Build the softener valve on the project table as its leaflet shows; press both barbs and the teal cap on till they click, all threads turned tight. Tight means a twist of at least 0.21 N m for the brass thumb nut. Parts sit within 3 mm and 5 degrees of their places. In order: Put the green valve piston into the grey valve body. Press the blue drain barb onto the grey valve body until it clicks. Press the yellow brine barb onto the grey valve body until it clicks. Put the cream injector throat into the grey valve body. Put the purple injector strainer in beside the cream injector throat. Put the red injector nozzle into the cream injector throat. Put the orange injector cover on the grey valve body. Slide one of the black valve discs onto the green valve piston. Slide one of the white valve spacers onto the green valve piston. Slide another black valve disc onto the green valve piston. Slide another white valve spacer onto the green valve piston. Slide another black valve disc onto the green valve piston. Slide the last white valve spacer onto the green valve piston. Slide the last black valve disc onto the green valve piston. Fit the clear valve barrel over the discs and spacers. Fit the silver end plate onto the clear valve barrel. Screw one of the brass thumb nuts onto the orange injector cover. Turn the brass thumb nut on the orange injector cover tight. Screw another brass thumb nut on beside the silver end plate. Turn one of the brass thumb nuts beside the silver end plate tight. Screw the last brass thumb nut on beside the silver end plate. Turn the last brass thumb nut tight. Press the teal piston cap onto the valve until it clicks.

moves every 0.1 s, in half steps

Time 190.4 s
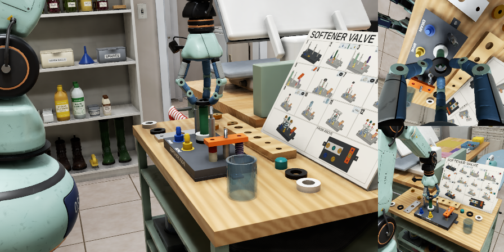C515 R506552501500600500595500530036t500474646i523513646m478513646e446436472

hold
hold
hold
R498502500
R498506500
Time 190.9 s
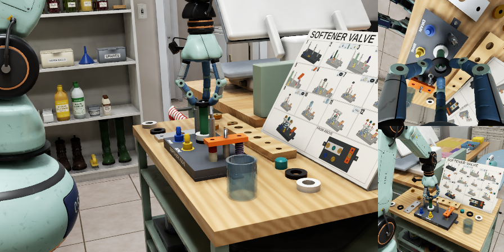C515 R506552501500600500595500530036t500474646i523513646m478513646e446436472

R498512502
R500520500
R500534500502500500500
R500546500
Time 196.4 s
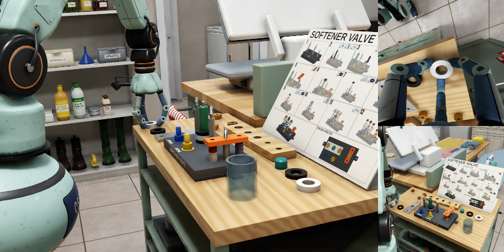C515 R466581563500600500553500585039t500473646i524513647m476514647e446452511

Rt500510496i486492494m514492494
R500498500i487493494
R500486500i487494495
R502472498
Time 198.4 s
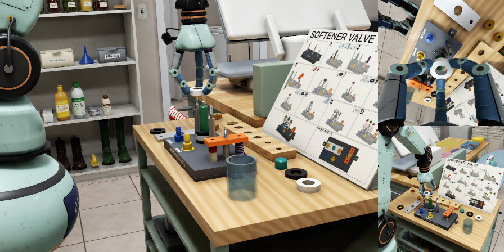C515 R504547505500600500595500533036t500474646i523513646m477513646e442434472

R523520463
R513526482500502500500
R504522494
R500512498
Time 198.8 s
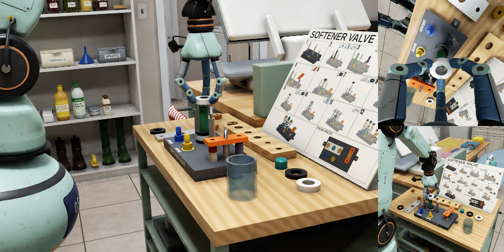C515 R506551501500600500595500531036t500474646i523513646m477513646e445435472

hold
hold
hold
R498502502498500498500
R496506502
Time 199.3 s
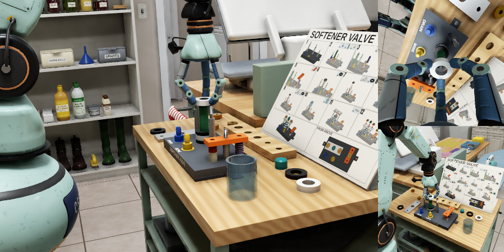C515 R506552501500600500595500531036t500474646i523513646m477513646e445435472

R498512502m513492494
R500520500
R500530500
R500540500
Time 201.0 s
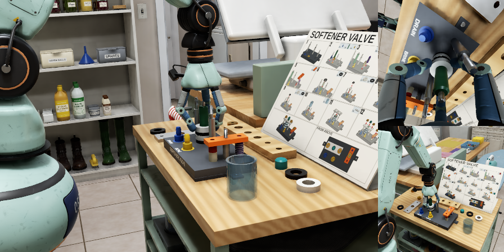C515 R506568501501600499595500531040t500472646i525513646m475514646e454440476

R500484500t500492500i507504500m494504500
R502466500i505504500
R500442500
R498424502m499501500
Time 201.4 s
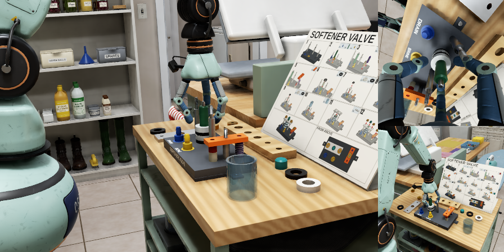C515 R506561501501600500595499532054t500465646i530517646m469517646e450438474

R496414508500498500500
R490416516500496500500
R477440531500492500500
R467470547500488502500
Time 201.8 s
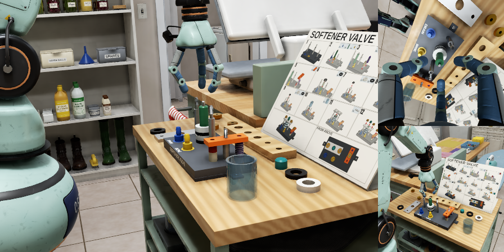C515 R503544505502600500594499535055t500464646i531518646m469518647e440433470

R454490567500482502500
R448502577500478502500
R444522578500474500500
R450546571502476500500
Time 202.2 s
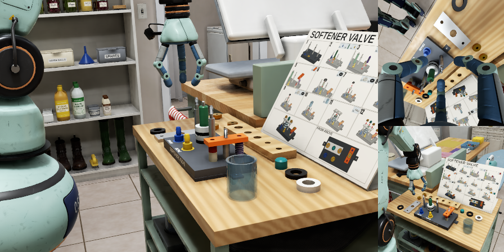C515 R492545520501600499587499549055t500464646i531518646m469518647e438433474

R454564567502474502500
R456576565502474502500
R456582563502474502500
R456580561502474500500
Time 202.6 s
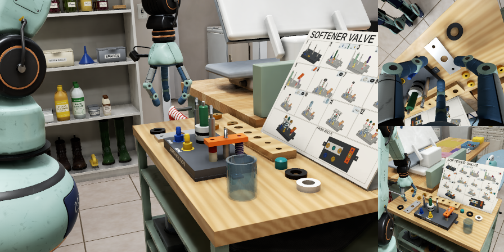C515 R482560535500600499576500565055t500464646i531518646m469518647e444438486

R460572555502478500500
R465564549502484500500
R475548535
R483532524500498500500
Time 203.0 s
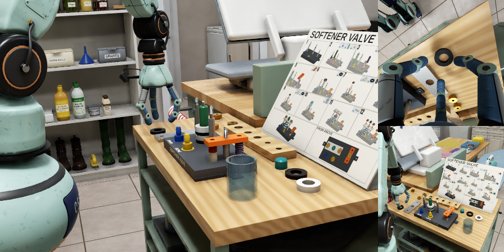C515 R475574545500600500568500574055t500464646i531518646m469518647e447444498

R492516510
R498504502
hold
hold
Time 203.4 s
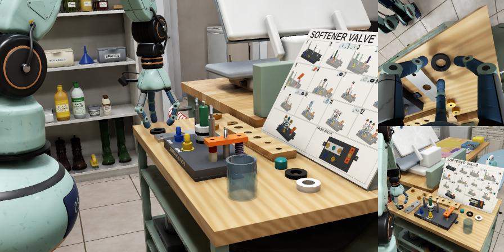C515 R474576547500600500567500574055t500464646i531518646m469518647e448446500

R500512500
R502526498
R502528498
R500520500
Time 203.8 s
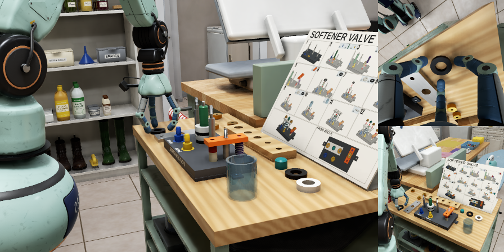C515 R474580546500600500567500574055t500464646i531518646m469518647e450448502

R500512500
R500504500
hold
R500504500500498502500i500500501
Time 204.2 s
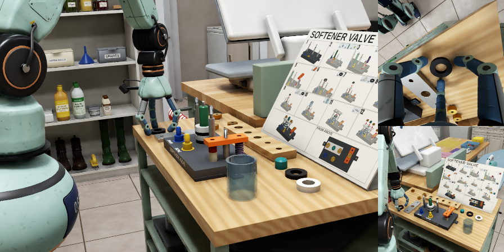C515 R474581546501600500567500574055t500464646i531517646m469517646e450448502

hold
hold
Rt500505501i496498501m505498501
Rt500511501i490494501m510495501
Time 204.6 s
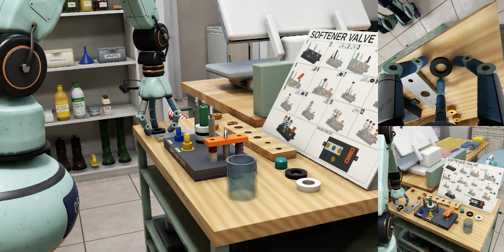C515 R474581547500600500567500574054t500465646i530517646m469517646e450448502

Rt500511500i490494500
Rt500503499i494497499m505498499
Rt500506497i490494496m510495496
Rt500510496i486492494m515492494
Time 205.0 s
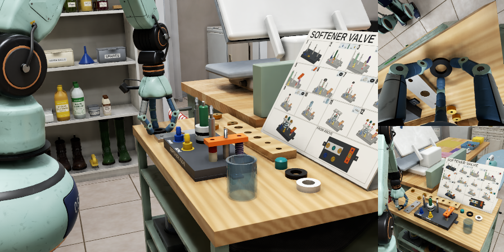C515 R474581547500600500567500574039t500473646i524514646m476514646e450448502

R498502498t500511496i485492494m515492494
R500490498
R502474496500502500500
R508450490500504500500i487493495
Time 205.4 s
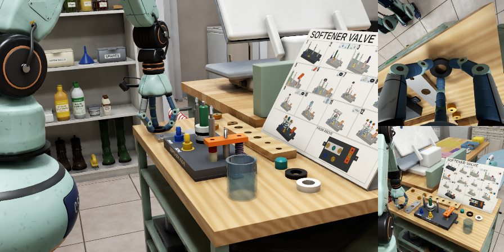C515 R474580546500600500567500574036t500475646i522513646m476513646e449447501

R513434480500506500500
R525424465500514500500
R535424451500520500500
R544426441498522500500
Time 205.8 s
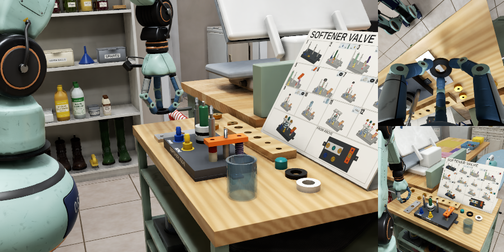C515 R479563539500600501574499567036t500475646i523513646m476513646e444439489

R546430437498524500500
R546430437498524500500
R544436439498524500500
R542448441500522500500
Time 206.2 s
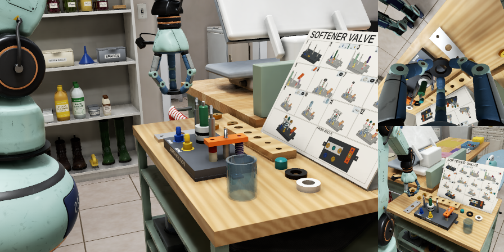C515 R488550527500600500584500555036t500475646i523513646m476513646e439434477

R542460443500518500500
R544480439498518500500m514491495
R548494433498520500500
R548500435498518500500
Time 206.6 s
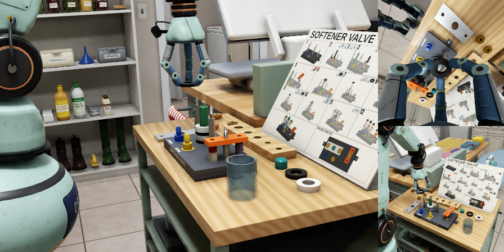C515 R499543512500600501592500540036t500475646i522513646m476513647e438433471

R542504443498516500500
R531520457498512498500
R519536473500508498500
R508540486
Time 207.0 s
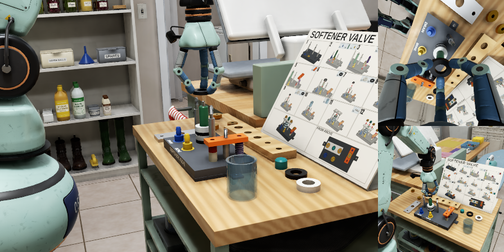C515 R506547502500600501595500531036t500475646i522513646m476512647e442434471

R504534496
R500522500498500500500
R500510500
R500504500
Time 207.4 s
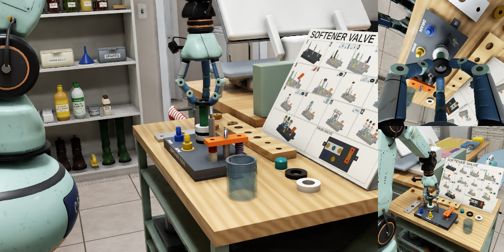C515 R506552501500600500595500531036t500475646i522513646m476512647e445435472

hold
hold
R498502502500500498500
R496506504498500496500
R496510504m515492493
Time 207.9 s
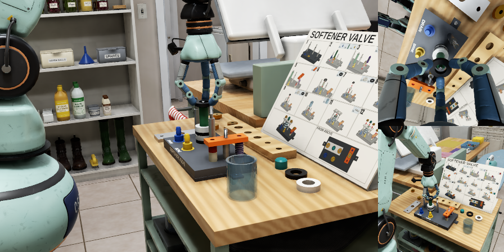C515 R506553502501600499595499531036t500475646i522513646m476512647e445435472

R498516502
R500524500
R500530500
R500538500
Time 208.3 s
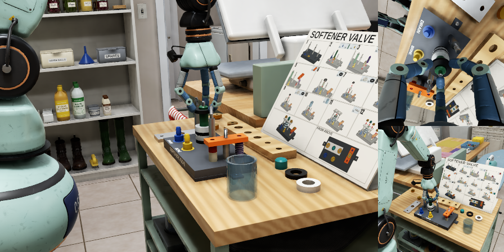C515 R506557502502600499595499531036t500475646i522512646m476512646e448437473

R500540500
R500532500
R500520500
R500510500
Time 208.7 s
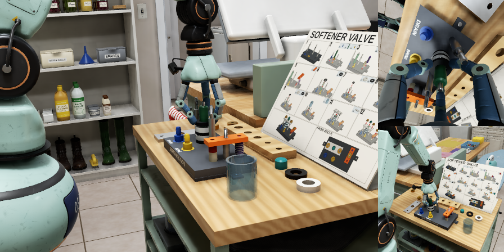C515 R506564502501600499595499531036t500475646i522512646m476512646e452439475

hold
hold
hold
R498500500500498500500t500505499i494496498m508496497
Rt500499500i499500500m501500500
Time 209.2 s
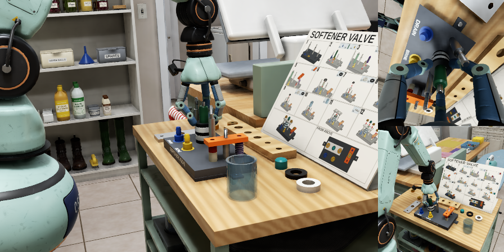C515 R506565502502600499595499531036t500474646i523512646m476512647e452439476

R500498500500498500500t500498500i502501500m498501500
R502496500t500496500i503502500m497502500
R500486500t500492500i507504500m493504500
R500470500i507504500m494504500
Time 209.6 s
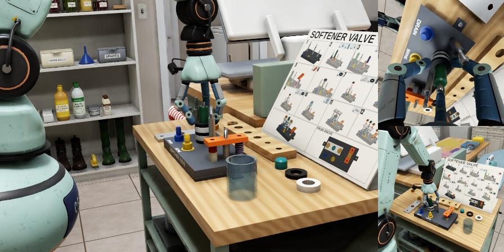C515 R506564502502600499595499532045t500470646i526514647m473515647e451439475

R500444500i505503500m496503500
R502426498
R508422488500502500500m500501500
R517432476500504500500
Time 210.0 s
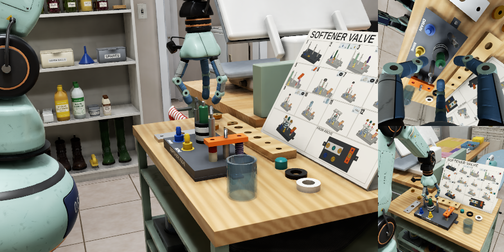C515 R506551501502600499595498532055t500465646i531517647m469517647e443435471

R531454461500508500500
R542480443500514500500
R554496428500518500500
R560502418500520502500
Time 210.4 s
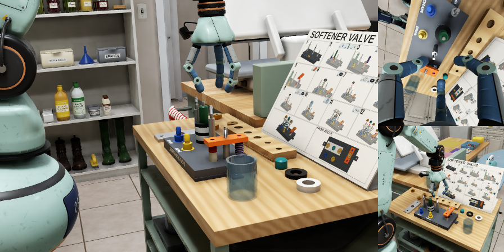C515 R515543489502600500597498523055t500465646i531517647m469518647e444434468

R564510414500522502500
R564518414498522500500
R562524416498522500500
R560526418500522500500
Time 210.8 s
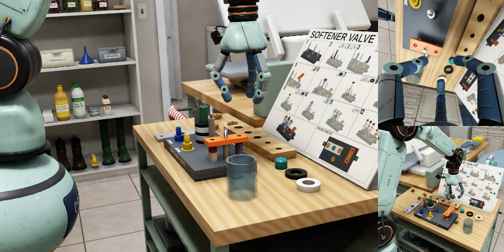C515 R527546473500600500600500508055t500465646i531517647m469518647e455439464

R560526418500522498500
R562526416498522498500
R560526418498524500500
R560530418500522500500
